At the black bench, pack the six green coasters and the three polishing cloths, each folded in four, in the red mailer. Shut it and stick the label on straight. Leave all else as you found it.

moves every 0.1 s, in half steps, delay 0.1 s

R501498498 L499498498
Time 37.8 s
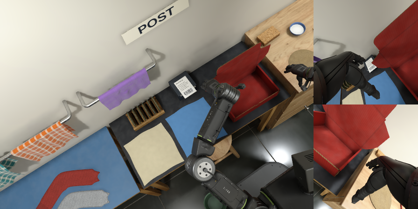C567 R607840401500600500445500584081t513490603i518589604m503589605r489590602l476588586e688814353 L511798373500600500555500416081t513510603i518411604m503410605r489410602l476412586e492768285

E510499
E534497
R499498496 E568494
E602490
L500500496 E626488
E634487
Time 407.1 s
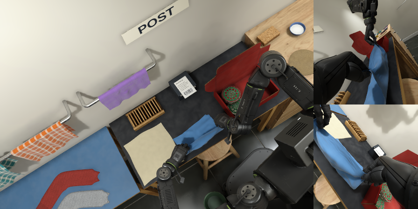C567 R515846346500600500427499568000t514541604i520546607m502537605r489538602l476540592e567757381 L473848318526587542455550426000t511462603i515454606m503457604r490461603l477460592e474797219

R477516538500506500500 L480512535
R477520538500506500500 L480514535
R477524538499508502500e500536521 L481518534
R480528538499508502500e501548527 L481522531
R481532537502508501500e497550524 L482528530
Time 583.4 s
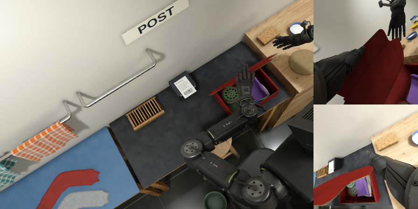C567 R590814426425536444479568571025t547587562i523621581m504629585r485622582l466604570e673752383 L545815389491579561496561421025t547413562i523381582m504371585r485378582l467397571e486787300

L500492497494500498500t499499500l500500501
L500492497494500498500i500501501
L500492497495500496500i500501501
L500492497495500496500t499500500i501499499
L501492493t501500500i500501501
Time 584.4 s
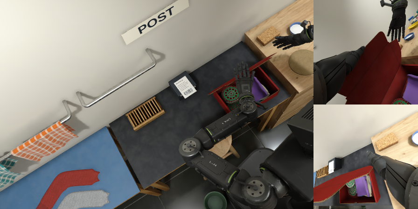C567 R590814426425536444479568571025t547587562i523621581m504629585r485622582l466604570e673752382 L545813388495583555498555416024t547413562i522381584m504371585r485378582l467397572e484784301

L501496496
L501496496t499500500i501497496
hold
Li501496494
Li500497496
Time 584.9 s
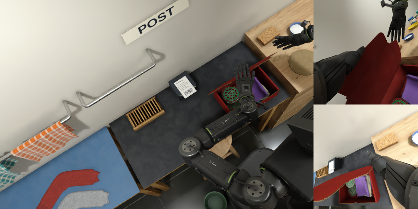C567 R590814426425536444479568571025t547587562i523621581m504629585r485622582l466604570e673752382 L546812388495584554498554416024t546413562i522382585m504371585r485378582l467397572e484784301

Li500501500
hold
Li500497496
hold
Li500495494
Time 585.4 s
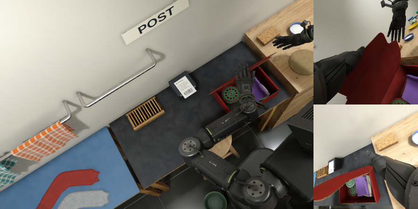C567 R590814426425536444479568571025t547587562i523621581m504629585r485622582l466604570e673752382 L546812388495584554498554416024t546413562i522383585m504371585r485378582l467397572e484784301

R501494498 L497496500i501497496
R501488498 L496494502i500501500
R504484498 L495490506i500501500
R504480498 L495488506i500501500
R503476500501496498500 L495486506i501496495
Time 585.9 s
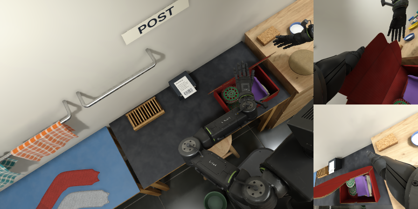C567 R590812427425536444479568571025t547587562i523621581m504629585r485622582l466604570e674752382 L545811389495584554498554416023t546413562i522383586m504371585r485378582l467397572e484783302

R500470500501492498500 L495486503
R496464502501490498500 L496484502
R496462502498490499500 L497484500i500497496
R496462502498490499500 L498486499i500501500
R496466502498490499500 L500488500e499486507
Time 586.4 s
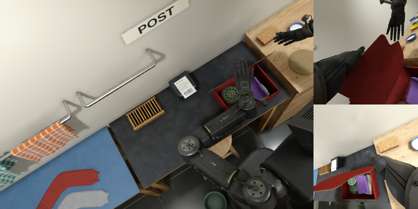C567 R590807427429537440477568570025t547587562i523621581m504629585r485622582l466604570e674752382 L544808390495584554498554416024t546413562i523382584m504371585r485378582l467397572e484781302

R497474500500492500500 L501490498i500497496
R497480500 L500492497
hold
hold
L500498497i500501500
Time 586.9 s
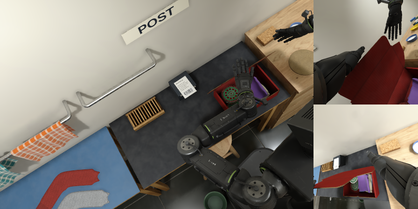C567 R589801428432537437473568568025t547587562i523621581m504629585r485622582l466604570e673751383 L544807390495584554498554416024t546413562i522382584m504371585r485378582l467397572e483779303

Li500498497
hold
hold
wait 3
Re495488506 Le502502501
hold
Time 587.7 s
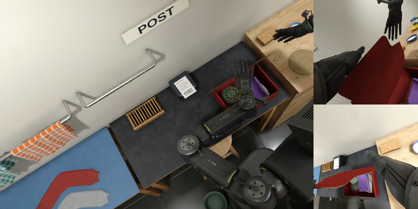C567 R589801428432536437473568568025t547587562i523621581m504629585r485622582l466604570e673751383 L544806391495584554498554416024t546413562i522382585m504371585r485378582l467397572e483779303

Re493480508 Le500502500
hold
Re493480508 Li500501500e503500503
Li501498497
Re491478508 Le503500503
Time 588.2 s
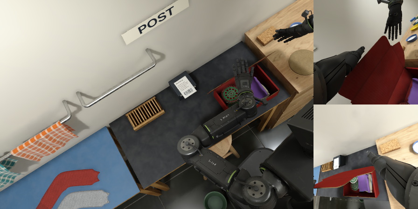C567 R589801428432536437473568568025t547587562i523621581m504629585r485622582l466604570e672748384 L544807391495584554498554416024t546413562i522383585m504371585r485378582l467397572e483780303

Re492480506
Re488474508 Li500497496
Re488474508
Re486474509
Re485472511
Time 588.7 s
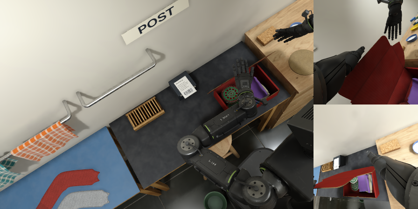C567 R590801428432536437473568568025t547587562i523621581m504629585r485622582l466604570e671742385 L544807391495584554498554416024t546413562i522382585m504371585r485378582l467397572e483780303

R501496496501498498500e481468513 L501498496
R497488495503492500500 L506498490
R494478495505486497500 L512498484
R490462494508478497500 L518496473
R488454492510470495500 L524496466
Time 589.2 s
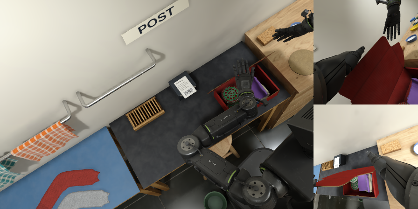C567 R589800428434538435471567568025t547587562i523621581m504629585r485622582l466604570e668737386 L545806390495584554498554416024t546413562i522382585m504371585r485378582l467397572e483780303

R485446490511466494500 L528494461i500501500e507506504
R485444490512464495500 L530494462i500498497e508504507
R485444490512464495500e488540516 L529496464
R488446490512464495500e484526518 L526498467
R490450484512462495500e476490519 L522504469503504503500
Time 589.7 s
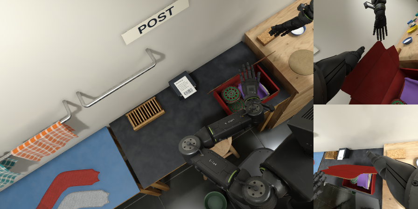C567 R587791426451545425459564565025t547587562i523621581m504629585r485622582l466604570e666740389 L550806383495584554498554416023t546413562i522383586m504371585r485378582l467397572e485782303

R494452476512462495500e475458513 L521508470508508507500
R499454465512462495500e482456506 L519522472512512510500
R507454456512462495500e494468498 L518528473514514512500
R513458451512462495500e501474493 L517538475514514512500
R515462449512462495500e502474491 L514544478514514512500
